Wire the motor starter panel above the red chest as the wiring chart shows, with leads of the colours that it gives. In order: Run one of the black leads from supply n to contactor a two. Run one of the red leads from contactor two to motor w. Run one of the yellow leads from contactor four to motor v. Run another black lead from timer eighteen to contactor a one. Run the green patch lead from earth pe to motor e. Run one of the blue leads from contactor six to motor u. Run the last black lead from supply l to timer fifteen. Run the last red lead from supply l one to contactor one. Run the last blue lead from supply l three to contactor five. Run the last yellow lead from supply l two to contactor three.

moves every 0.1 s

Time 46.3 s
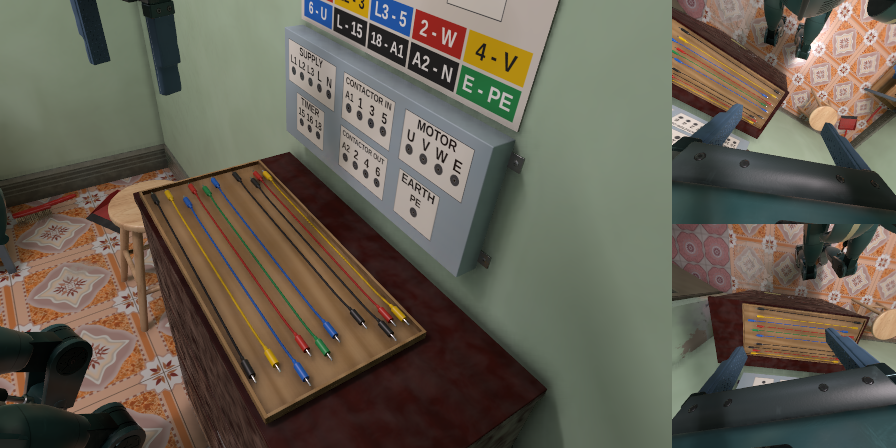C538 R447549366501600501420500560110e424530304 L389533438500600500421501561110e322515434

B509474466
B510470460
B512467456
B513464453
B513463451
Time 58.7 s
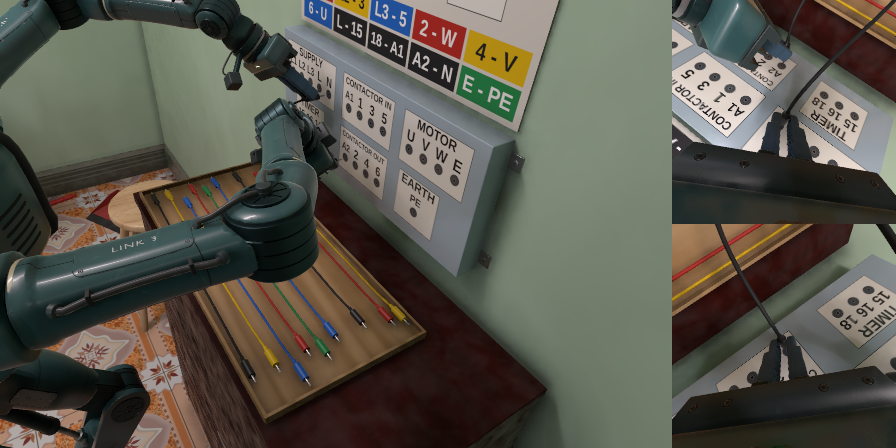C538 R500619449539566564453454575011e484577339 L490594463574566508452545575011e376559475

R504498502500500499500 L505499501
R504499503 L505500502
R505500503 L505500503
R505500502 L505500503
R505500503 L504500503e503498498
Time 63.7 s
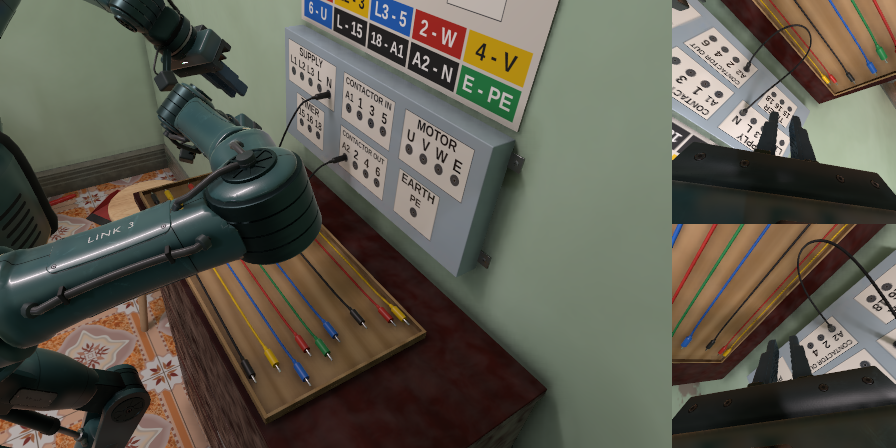C538 R481613415558574534490465593017e484563331 L456590453555574538420534549017e362545472

R523513462494519501500 L489523518502481506500
R525514461494518502500 L489526519501482506500
R526516460493518502500 L489529519501482507500
R526517460493518502500 L490532519501482506500
R525519462494519501500 L491534518502482506500e522504495
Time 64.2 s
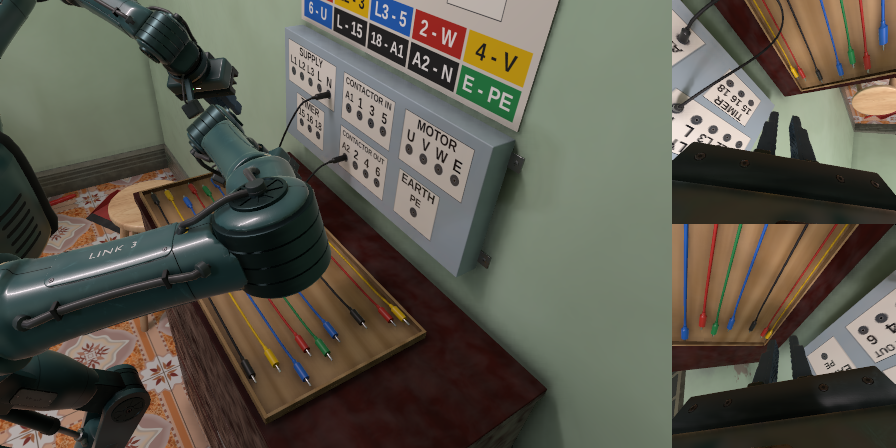C538 R494621395562578505522476595017e486565323 L451605463531578554405524520017e369546471

R524520464494519501500 L492535516502482506500
R522520467494518501500 L494535514502481506500
R521519471494518502500 L496536512501481506500
R520519477493518502500 L500535511501482506500
R520519483493518501500 L503535511501482506500e532516490
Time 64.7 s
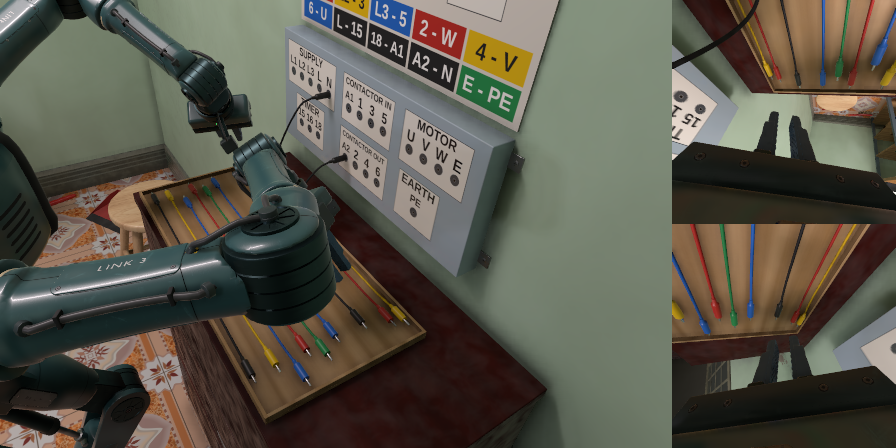C538 R505631381558579479550486586017e488571320 L448621469506579562401514491017e383552469

R521518489494518501500 L506533511502482506500
R522517494494518501500 L509531512502482506500
R523515498494518501500 L512528514501482506500
R523514501494517501500 L513526517501483505500
R524511503495516501500 L513521518501484505500
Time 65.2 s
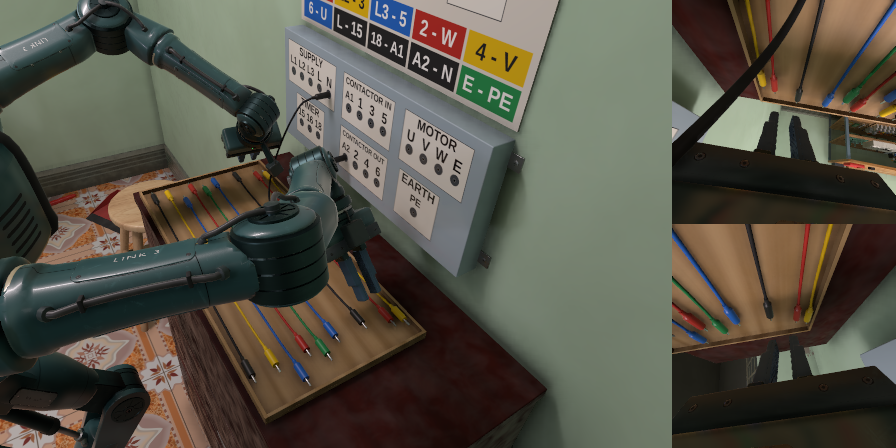C538 R518640378543576451577497564017e487578331 L454638477474576560410503457017e400564462

R523509504496513501500 L513517518501487504500
R519505504497509500500 L511511515501491503500
R513503503498505500500 L507507511501495501500
R507501501 L504502505501498500500
hold
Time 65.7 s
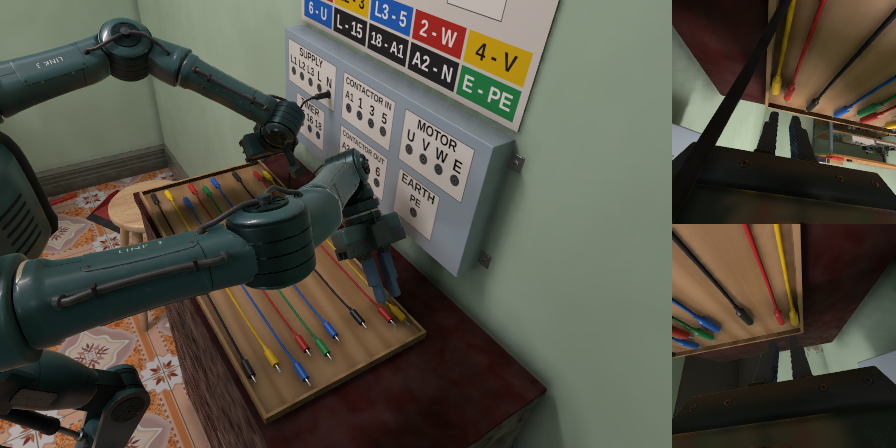C538 R525643380536574443584501554017e483583341 L458643483464574557416500446017e408574457

hold
hold
L500500501
hold
L500500501
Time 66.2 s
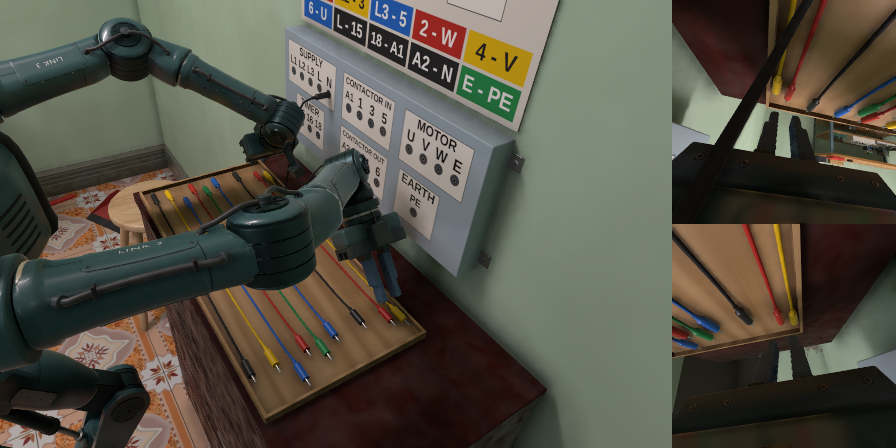C538 R525642380536574444584501554017e484583341 L458643483464574557416501446017e408574457

L500500501
hold
hold
hold
hold
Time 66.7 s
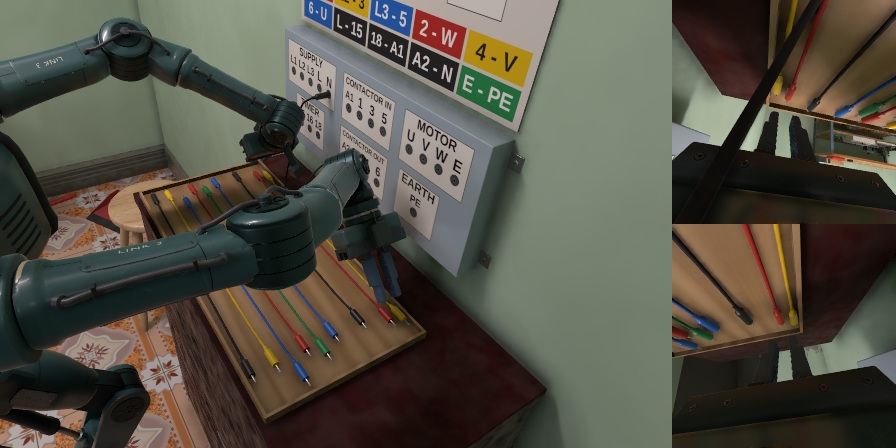C538 R525642380536574444584500554017e484583341 L458643483464574557416501446017e408574457

hold
R498512500 L499512498
R497522500501500499500 L498522496
R497523500 L498522496499500501500
R499515499 L499514498
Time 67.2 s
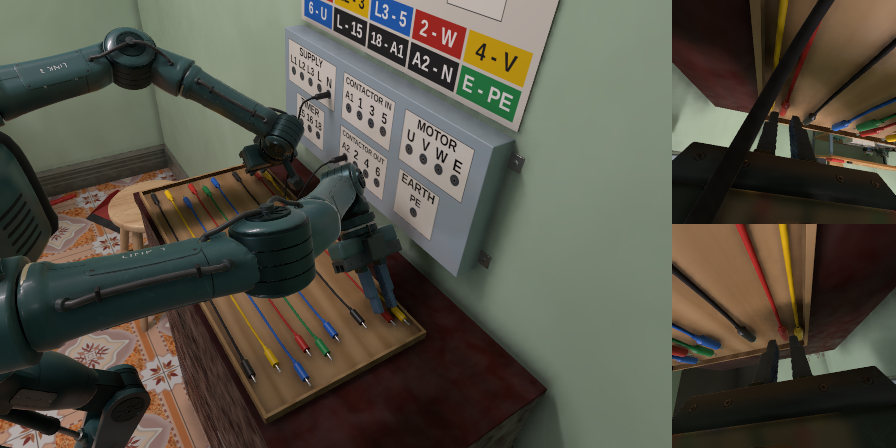C538 R524650380537575444584499554017e484586341 L457650482464574556416500446017e409578457

R497507499 L498508498
R497504498 L496504498e496504505
R498503499 L497504498
R501503500 L499505500
R501503501 L500506500
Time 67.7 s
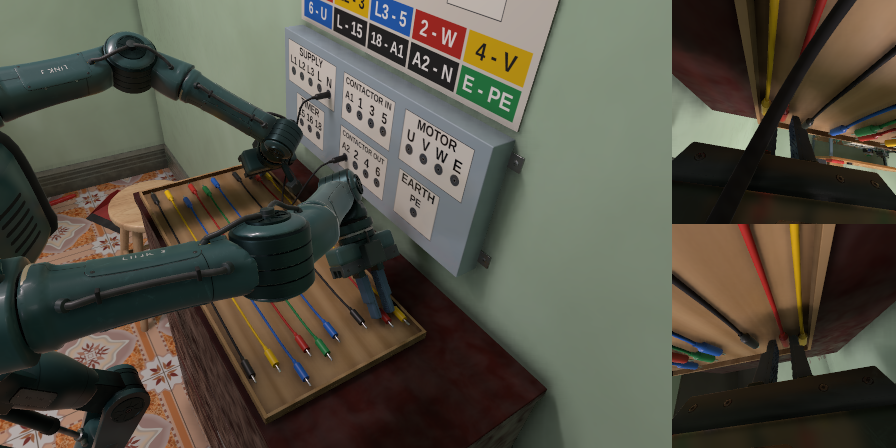C538 R524652379537575444584499554017e484587341 L457651482464574556416500446017e408580458

R501503501 L500505501
L500502500
R500501500
hold
hold
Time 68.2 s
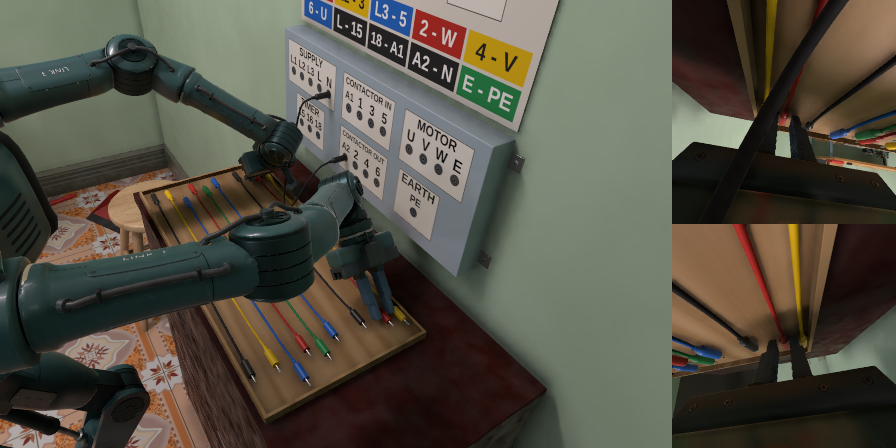C538 R524653379537575444584499554017e483588342 L457653482464574556416499446017e409581457

hold
hold
hold
L500499499
hold
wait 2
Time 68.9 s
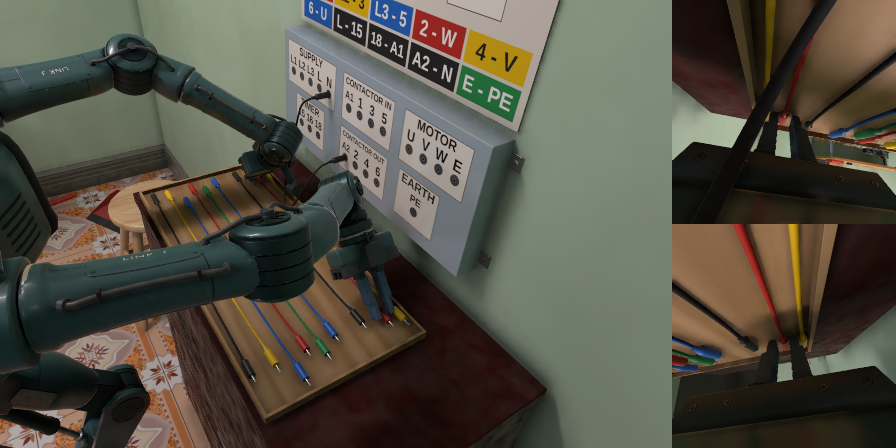C538 R524653379537575444584499554017e483588341 L457652481464574556416499446017e409581457

R500500500500500500483 L500500500500500500483
hold
hold
hold
hold
hold
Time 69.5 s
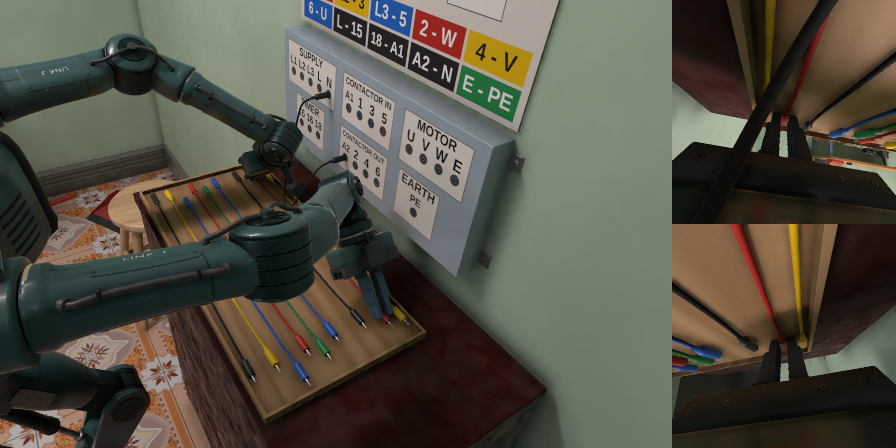C538 R524653379537575444584499554011e483588341 L457652481464574556416499446011e409581457

R500495501 L500496500
R499489501500499500500 L500489499500501499500
R498478502501496500500 L501477497500504498500
R496469503502492500500 L502468496499507497500
R495460503504488499500 L502460494499512496500
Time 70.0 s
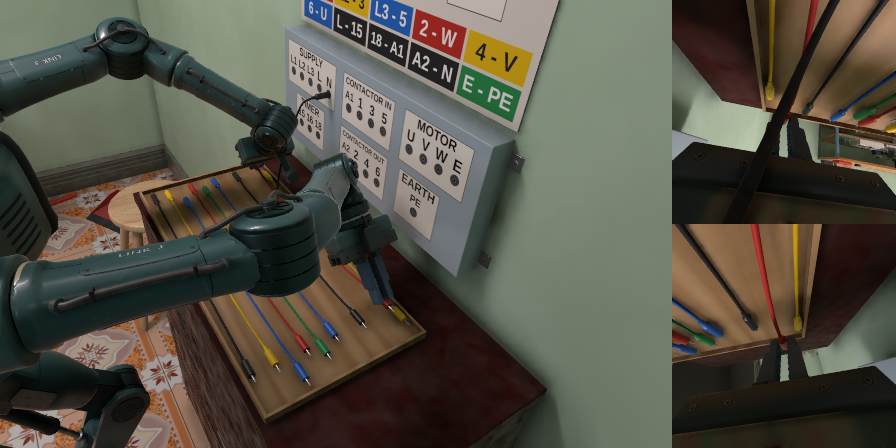C538 R523644380540575448581498559011e485582338 L457644481469575558413502451011e406574460

R494458502505485499500 L501457493499515495500e478464512
R494459501506484499500 L500459490498517495500e476465511
R493462498505483499500 L500464488498517495500e476471510
R493465496505482499500 L501471484498517495500
R492468494506482499500 L502476481498517494500
